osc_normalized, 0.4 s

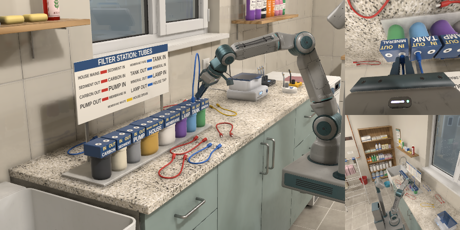R 521 342 1062, 56 8 -82, -15 99 0, 13. Base. Camera -689 1969 1523, 62 -74 -26, -77 -64 -2

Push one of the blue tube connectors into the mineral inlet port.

[0.000, 0.001, -0.049, 0.000, 0.000, 0.000, 1.00, 0.000, 0.000, 0.000]
